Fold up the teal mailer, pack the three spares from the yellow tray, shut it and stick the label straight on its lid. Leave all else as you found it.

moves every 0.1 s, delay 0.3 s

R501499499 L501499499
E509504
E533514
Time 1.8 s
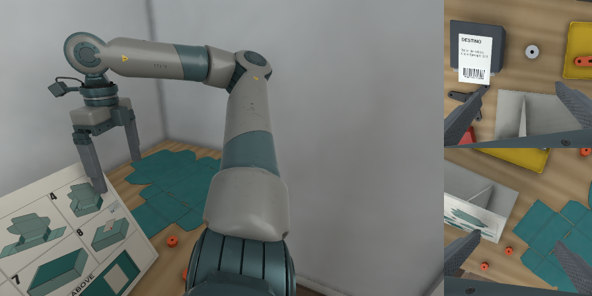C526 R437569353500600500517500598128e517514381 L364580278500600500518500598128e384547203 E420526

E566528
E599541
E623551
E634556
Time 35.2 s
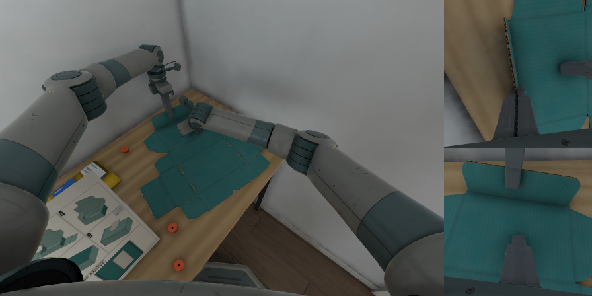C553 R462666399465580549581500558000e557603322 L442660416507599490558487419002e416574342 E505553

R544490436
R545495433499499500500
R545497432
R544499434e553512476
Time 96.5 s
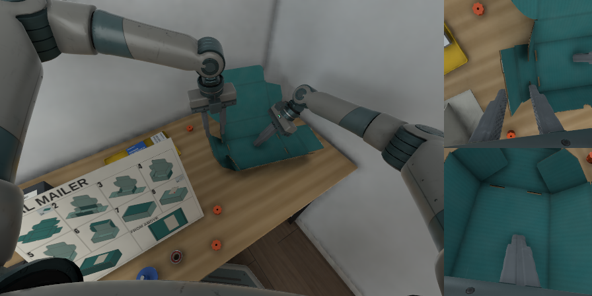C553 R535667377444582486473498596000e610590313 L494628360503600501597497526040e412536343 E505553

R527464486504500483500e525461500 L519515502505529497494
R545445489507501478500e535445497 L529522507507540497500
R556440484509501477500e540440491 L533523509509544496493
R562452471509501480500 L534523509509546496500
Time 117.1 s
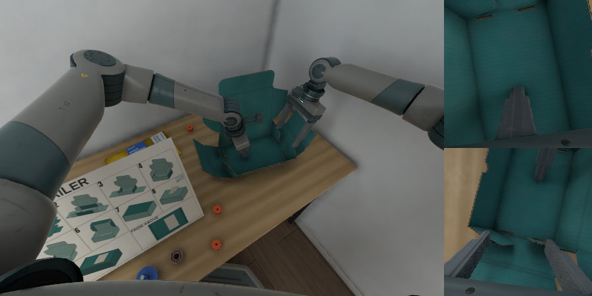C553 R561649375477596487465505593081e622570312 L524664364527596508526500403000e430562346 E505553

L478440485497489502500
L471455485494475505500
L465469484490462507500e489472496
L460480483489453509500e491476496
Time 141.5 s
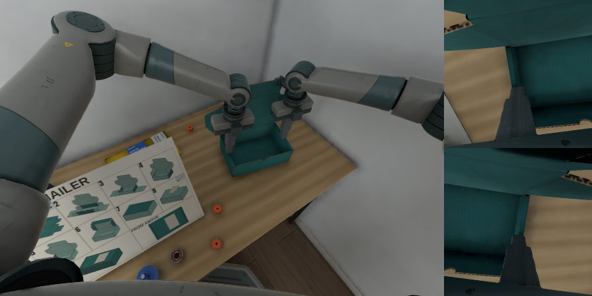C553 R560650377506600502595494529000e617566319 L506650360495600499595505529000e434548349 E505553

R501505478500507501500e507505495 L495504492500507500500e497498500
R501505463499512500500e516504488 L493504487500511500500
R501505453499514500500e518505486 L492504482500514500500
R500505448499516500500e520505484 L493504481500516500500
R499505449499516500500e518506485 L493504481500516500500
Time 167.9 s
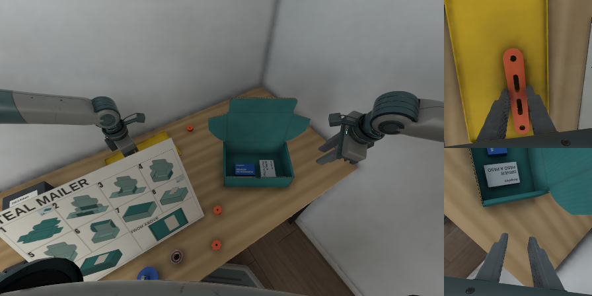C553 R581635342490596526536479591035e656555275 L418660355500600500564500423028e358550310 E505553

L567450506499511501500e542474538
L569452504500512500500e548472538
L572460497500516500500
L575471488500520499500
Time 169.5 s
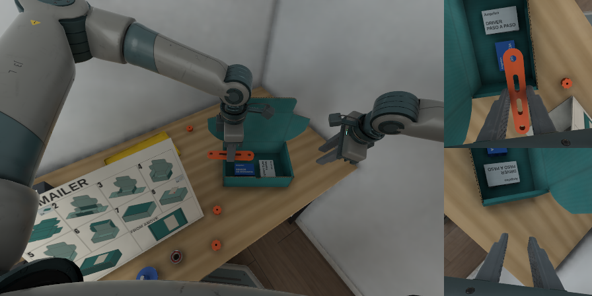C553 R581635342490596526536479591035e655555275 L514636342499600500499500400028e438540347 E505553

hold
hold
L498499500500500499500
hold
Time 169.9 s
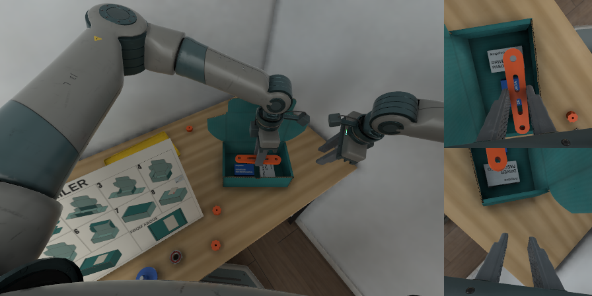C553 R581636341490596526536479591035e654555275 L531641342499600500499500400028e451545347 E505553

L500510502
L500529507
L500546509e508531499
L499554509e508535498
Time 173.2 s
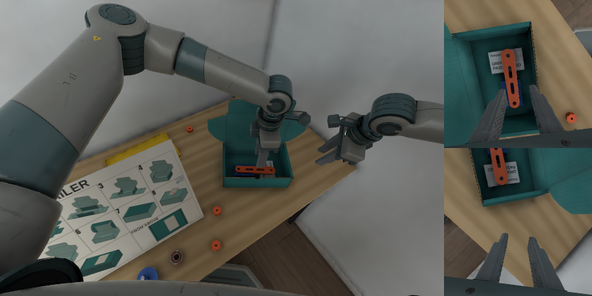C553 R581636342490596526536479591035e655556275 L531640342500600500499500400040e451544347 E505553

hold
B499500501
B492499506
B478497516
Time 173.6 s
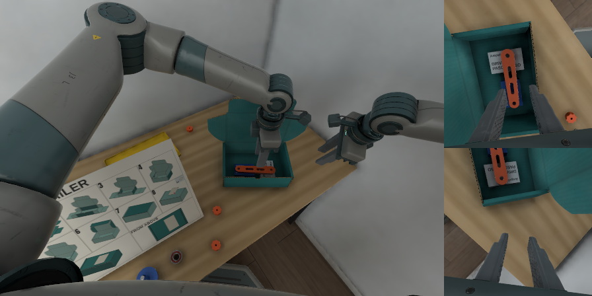C553 R581636342490596526536479591035e655556275 L531640341500600500499500400040e451544347 E505553

B462495527
L498496494 B451493535
B444492539
B443492540
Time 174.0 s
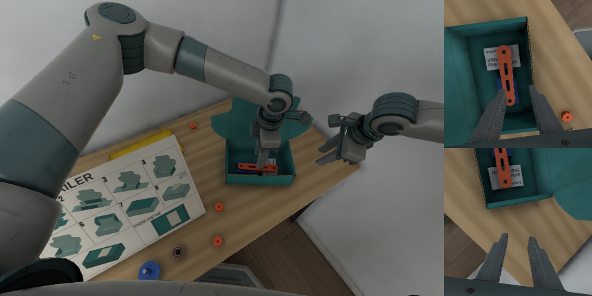C554 R581637340490596526536479591035e655555272 L531640340500600499499499400040e450544344 E505553

B448493538
B458494532
B472496522
B487499510
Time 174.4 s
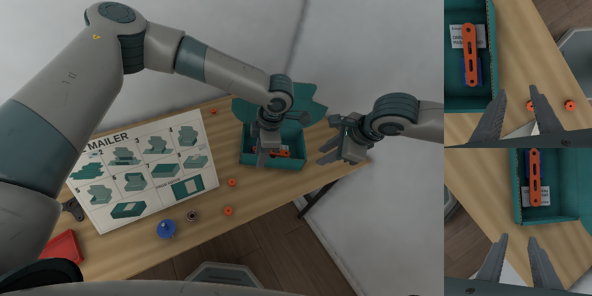C553 R581636342490596527536478591035e655556276 L531639342500600500499500400040e451544348 E505553

hold
hold
hold
hold
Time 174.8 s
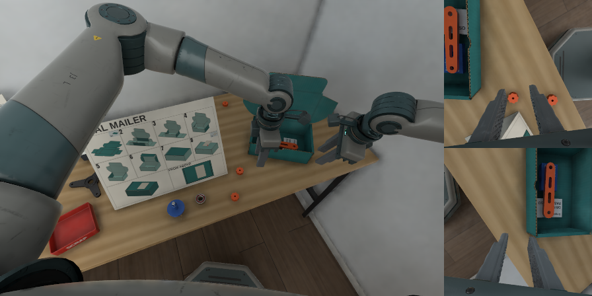C553 R581636343490596527536478591035e655556277 L531640343500600500499500400040e451545348 E505553

hold
hold
hold
hold
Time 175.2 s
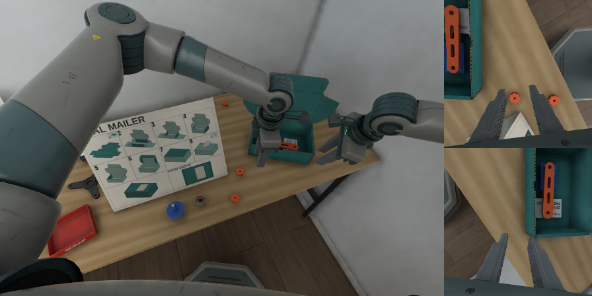C553 R581636341490596526536479591035e655556274 L531640341500600500499500400040e451544346 E505553

R510487516497497501500 L493488520500503497503
R522474533493494503500 L488477541500505494497
R531464547491492505500 L483467558499507491500
R532462551490491505500 L481467563499507491495e462494500
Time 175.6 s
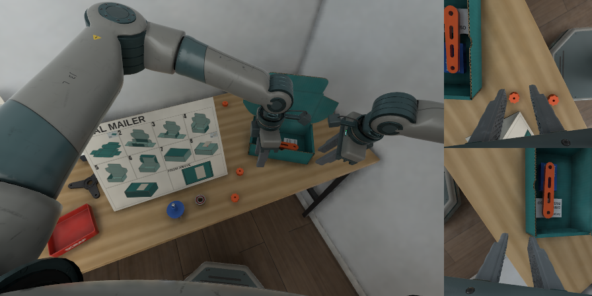C553 R581636342490596526535479591035e655556275 L531640342500600500498500400041e451544347 E505553

R533463552490491505500 L481466564499508490500
R533466554490492505500 L482466563499508491500
R533474557492494505500 L483467563499508491500
R532483560494496505500e468497546 L484471564500507491500e492506500
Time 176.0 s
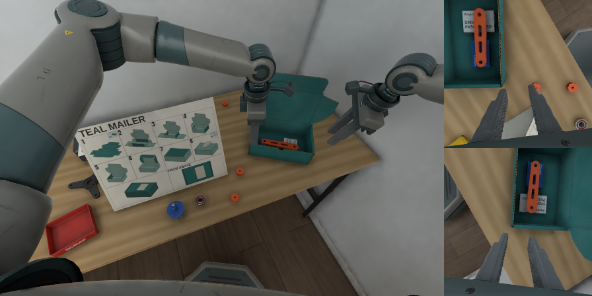C553 R593624359482598513526492596035e653550280 L526628363511599498489499401036e437542347 E505553

R529493560497498505500e464501547 L487479563499505490503e502508501
R527499558499500504500 L490487562498503491500
R520502544 L493494556498502491495
R512502525500501500500 L497498550498501492500
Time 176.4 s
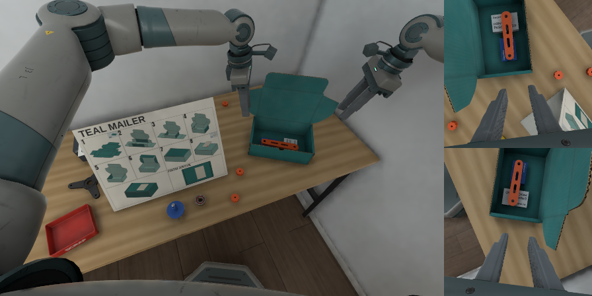C553 R604617379474597503521503598035e643548294 L521619385521598495481499402040e432543347 E505553

L498501544498500493500
L499502537498499495500
R500499499501500499500 L499501523
R499499499
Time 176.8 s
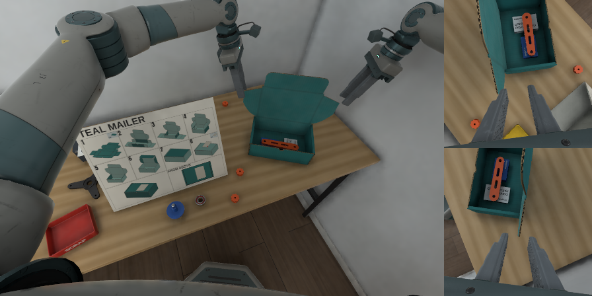C553 R610618390471596502521504598035e636550302 L519617401529595491479497402035e438547346 E505553

hold
L499500499501500500500
hold
L499499498
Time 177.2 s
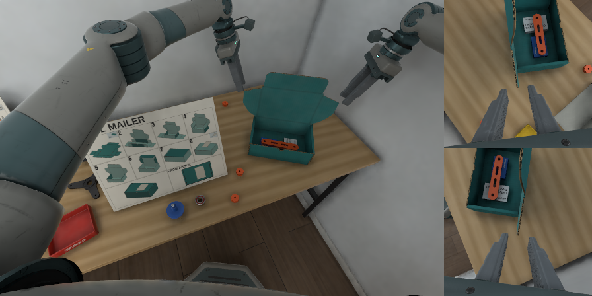C553 R610618390472596502521504598035e635550303 L519618410533594489479496402035e448551347 E505553

hold
hold
hold
R498498497 L498499497
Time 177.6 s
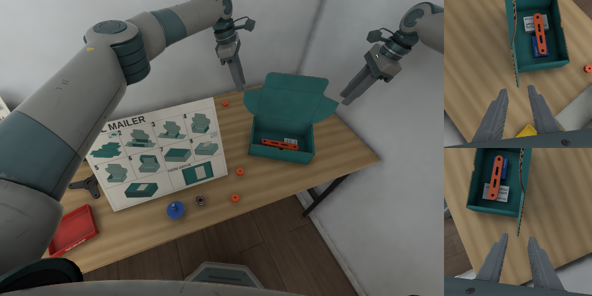C553 R610618390472596502521503598035e635550303 L520618410533594489479496402035e448551347 E505553

hold
R499498498
hold
hold
hold
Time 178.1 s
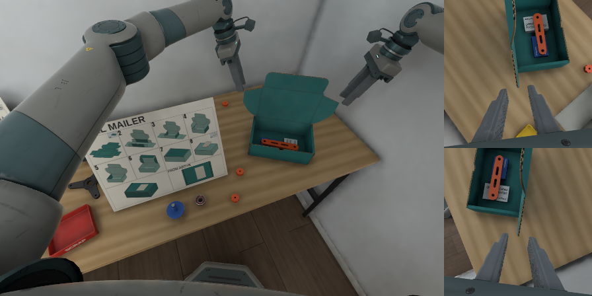C553 R610618390472596502521504598035e635550303 L519618410533594490479496402035e447551347 E505553

R494510499500500502503 L503510496500500500503
R490522499501500504495 L506521495500500500495
R487531499501501505500 L510530494
R487531500502501505500 L510531495
R491522500 L507521496
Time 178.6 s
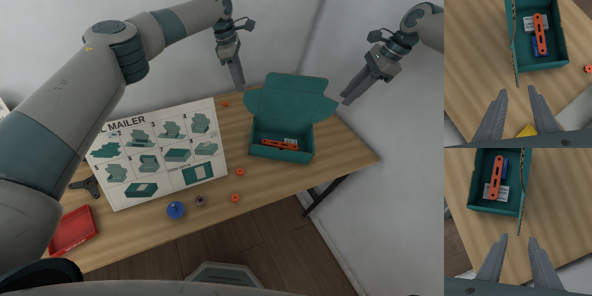C553 R609620390471596502521504598038e635552303 L520620409533594489479496402038e448553347 E505553

R494511499501500502500 L502511496
hold
hold
hold
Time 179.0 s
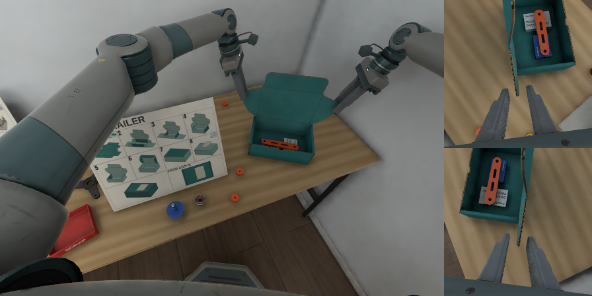C553 R606629390467594504521504598030e635557302 L523629408532594489479496402030e451557346 E505553

R500498499500500500470 L499499498501500500470
hold
hold
hold
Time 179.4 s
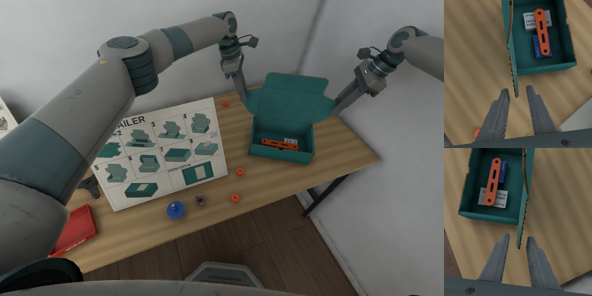C553 R605630391466594504521503598030e635558302 L523630408532594489479496402030e451558346 E505553

hold
hold
hold
R497498493500511499500e507496493 L498498494500489500500e486495501
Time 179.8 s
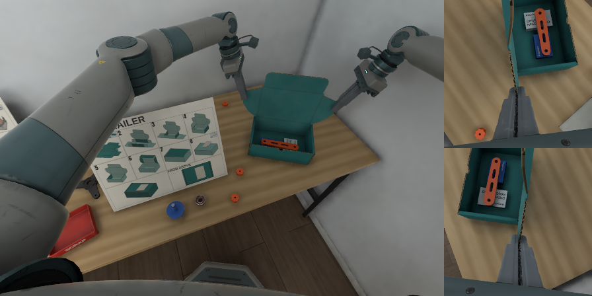C553 R605630391466594504521503598002e635558302 L523630408532594490479497402002e450558346 E505553

R495498488500523499500e518494481 L498498488500478500500e469490503
R491498482500533499500e525493474 L498497481501467500500e457482503
R489498480500538499500e524493472 L500497476500462501500e464478501
R486498480499540499500 L502497475500459500500
R485499482500541499500 L506499477500458500500
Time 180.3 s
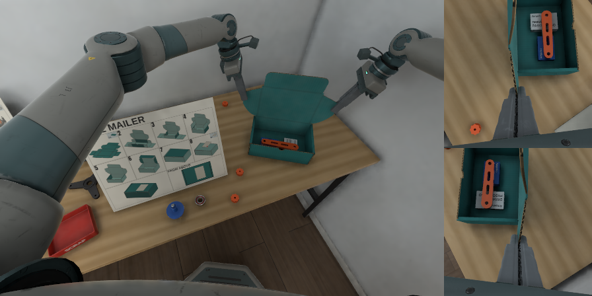C553 R605630389468594510536503593002e638556299 L523630406533594495494497400002e445556346 E505553

R483500484500541499500 L508499478501459500500
R482500486501541499500 L510499480501459500500e510474499
R480500487502540499500 L512499480502460499500
R478501488503540500500e497515504 L513500481503460499500e526488501
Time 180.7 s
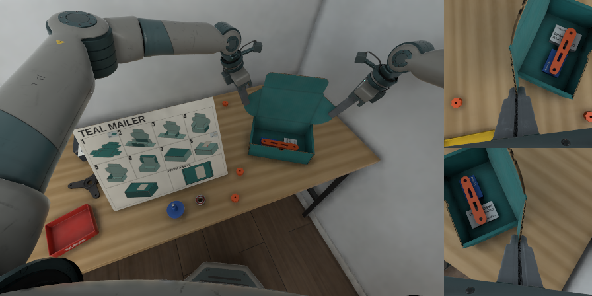C553 R601629383477594524575501567002e647553289 L524629399530594512541499409002e433547347 E505553

R477502489505541500500e493532507 L515502481505459498500e525511502
R475503491507543500500e488548510 L517503482507457497500e525534501
R476505492510541501500e484552512 L518505484509459495500e526544501
R479505493511535501500e484547510 L515505487510465494500
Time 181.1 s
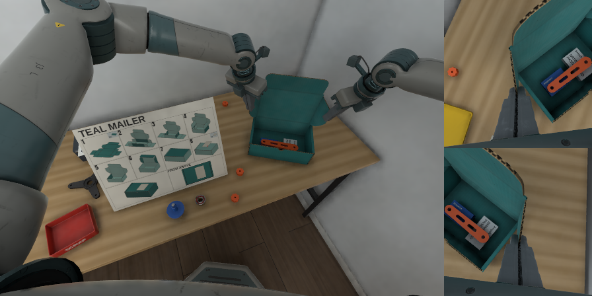C553 R595630379492594534597499524002e649553287 L528630393521594528578501438002e437539347 E505553

R484508491515525501500 L510507487513475494500
R490512488520514499500 L504511485518486494500
R494518484525505496500 L499517483524494494500
R495521482529501494500 L496521482529498494500
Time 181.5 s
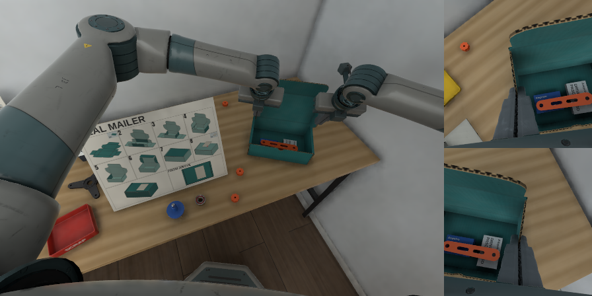C553 R587632376510589544598500479002e645568289 L534632388509589545598500479002e445549347 E505553

R496523483530500493500 L496523484530500494500
R497524485530499493500e500541473 L496524486530501494500
R499524488528498493500 L496523489529502496500
R500522490524496492500 L495520492526504498500e515536492
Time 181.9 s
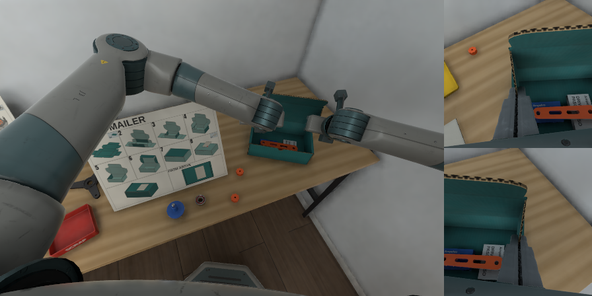C553 R585638372517572567596503472002e645580284 L534638383511572568599497487002e447557347 E505553

R500517492518495492514 L496515494520504500500e512527493
R500510495510496494512 L497508497512503501500e508514496
L498503498
hold
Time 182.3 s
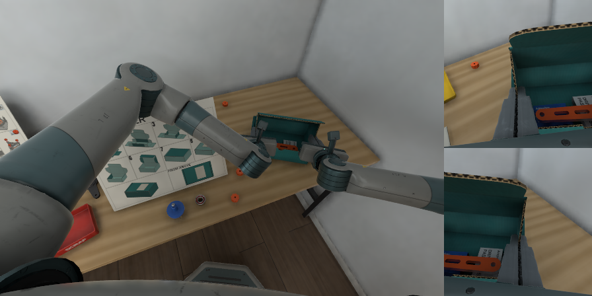C553 R585646368520543588597503476006e645595273 L532646379518543588598498481002e451573344 E505553

R499498496
R498495489500500499500
R497491480500499499500
R496487473500498498500
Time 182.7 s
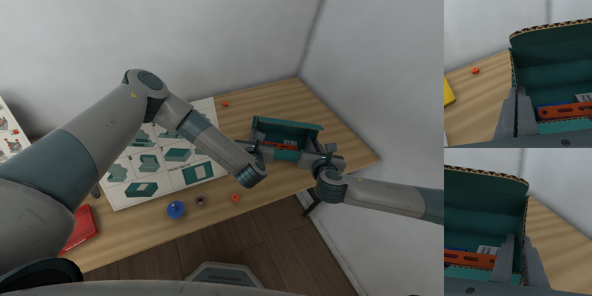C553 R585647368519539590598501478014e645596272 L532647379519539590598499480002e452575344 E505553

R501486471499498498500
R511487477497499499500
R520486485492497498508
R523483491483490495500e526449485
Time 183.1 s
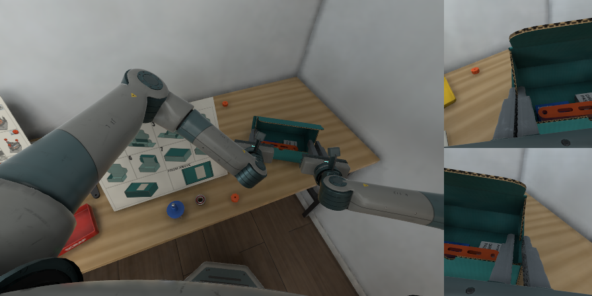C553 R584644360519539590598499480014e647595268 L532647379519540590598499480002e452575344 E505553

R521479492475484491509e529435486
R518476493471480490500
R514476494470479490500
R512475496471478490516
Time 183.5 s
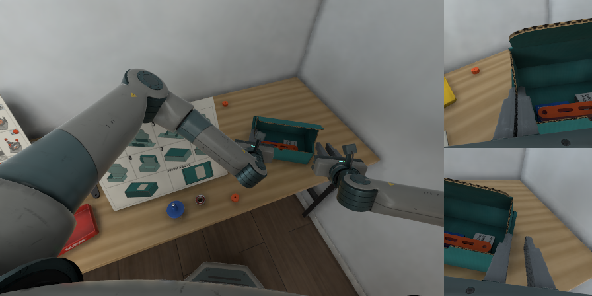C553 R591639356513553584599492490031e655581262 L532647379519540590598499480002e452575344 E505553

R507475499472474491500
R503476503473470492500
R498475507474465494516
R494475510475463494500
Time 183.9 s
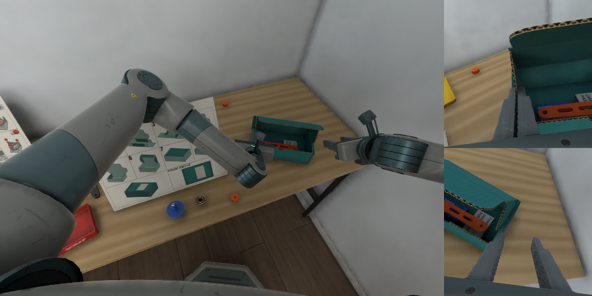C553 R596632355504575566597481516047e659566260 L532647379519540590598499480002e452575344 E505553

R492474511475461494517
R491474512473459494500
R487474513473458494512e465479567 Le501500500
R473477516477462496500e458481570
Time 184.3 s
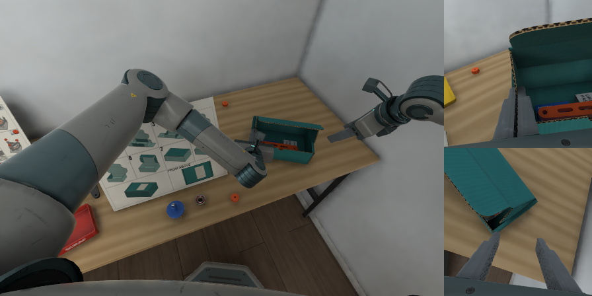C553 R596625358489591540581485557077e659555265 L532647379519540590598499480002e452575344 E505553

R458482519483469497509
R442491521490477498500
R432497522495483499509
R426502522497486500500
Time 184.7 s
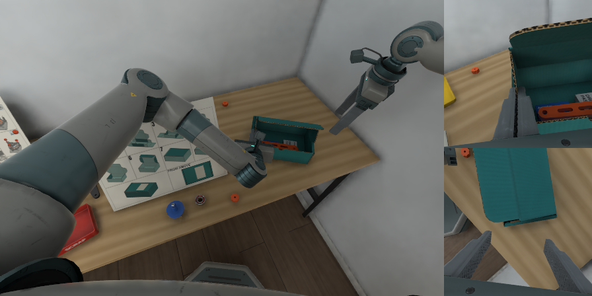C553 R591617363484599505546503589101e649548285 L532647379519540590598499480002e452575343 E505553

R430505520498488501500e449506547
R451515511499492501500e465508531
R474523501
R492526494502499500500
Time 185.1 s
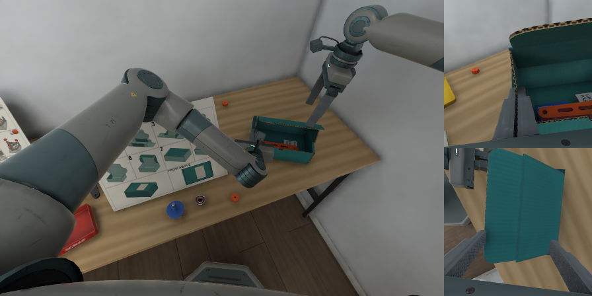C553 R569616371485599494526510596110e633547305 L532647379519540590598499480002e453575343 E505553

R498523494503500500500
R499519496504500500500
R499518498
R499518500503500499500
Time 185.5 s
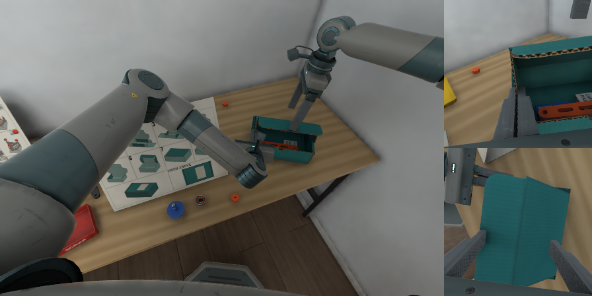C553 R560623372485599493521511597110e625550312 L532647379518540590598499480002e453575343 E505553

R499518502503500499500
R499518502504500499500 L499498499500500499500
R499519501 L499498499
R499520499503500500500
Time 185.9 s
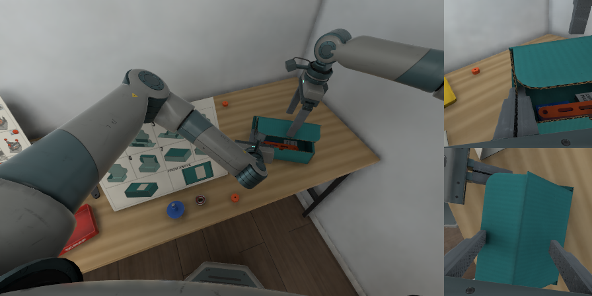C553 R560630372485599496521507598110e626555311 L532647379518539590598500480002e453575343 E505553

R499519498504500499503
R499516499505500499503
R499511498506500499496
R500505499
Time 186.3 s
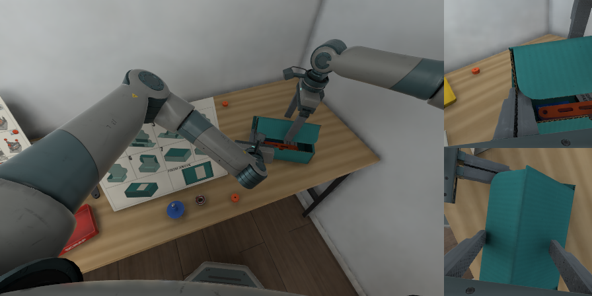C553 R560635373485599499520504598111e626557311 L532647379518539590598499480002e453575343 E505553

hold
hold
hold
hold
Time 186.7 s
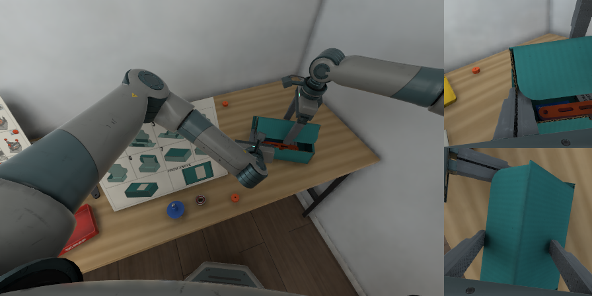C553 R560639373487599505521498598110e628559310 L532647379518540590598499481002e453575343 E505553

L500498499501500499514
L500498499501500499512
hold
hold
L498499498
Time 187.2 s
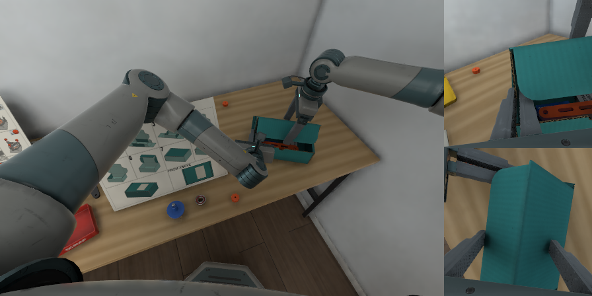C553 R560639373487599506521497598110e628559309 L533647379518539590598499481015e453575343 E505553

L497496492500500501500
L495493484
L493489475500501502500
R499502499500500500500 L490487472500501502500e497494502
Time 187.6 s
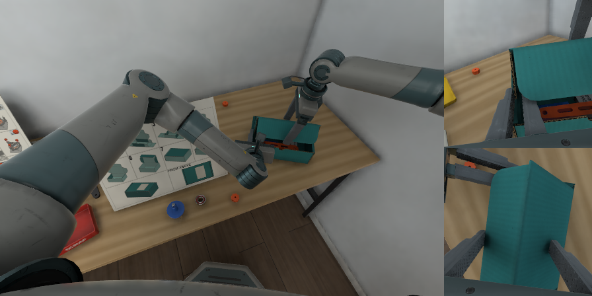C553 R560639373487599506520497598110e628559309 L532647378518539590598499481014e453575343 E505553

R500506500503499499500 L482487479498501502500e489491503
R500510500507499498490e503502498 L476486491496502503504e478480506
R501511502508499498500 L475481503493507508500e468463509
R500510502507499498490 L478475509490513514503e465442510
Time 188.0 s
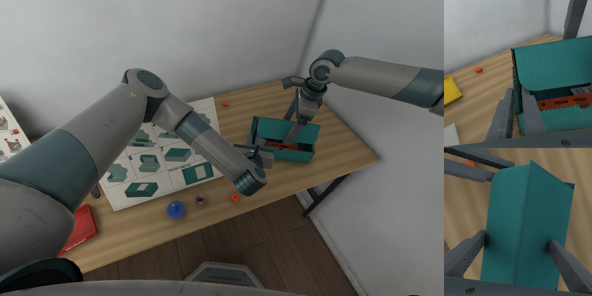C553 R560639373487599507520495598110e629559309 L529643370519540590598501479014e452574344 E505553

R500512500504499499490 L482470511488518519500e464427508
R500512500502499500490 L484470512487520521503e468421503
R499514497498500500490 L484471514487520522500
R499514495495500501490 L485474516486519521503
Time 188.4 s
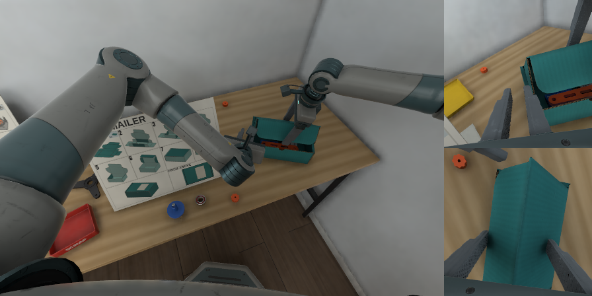C553 R561642375490598519519483597095e631560308 L522636372523551583594512467021e441558347 E505553

R499514494494500501490 L486478519484517521500
R499511493495500501500 L487482521482514521503e495438488
R499511493496500501500 L488485523480511521500e501456490
R499511494496500501500 L490488525478509521500e510470493
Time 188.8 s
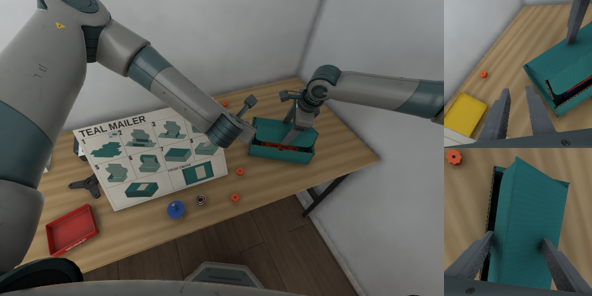C553 R560644375490597520519482597077e631561307 L517628377525567570581526447027e434538347 E505553

R499509495 L491490527477509521500e520481496
R499507494496500500500 L492491529478509521505
R498507486494500501503 L492491529478509521500
R496506479491500501540 L492492526479508519500
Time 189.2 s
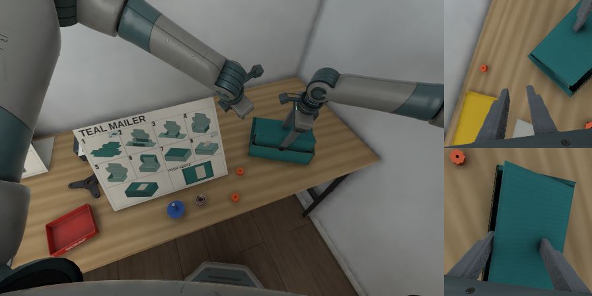C553 R560647373489598518519484597078e631563307 L513624386513586550565531431030e433520343 E505553

R497507480490500502500 L494495515485506513500
R497508487491500502508 L496497506492503507500
R498512492491500502500
R498512494492500501500
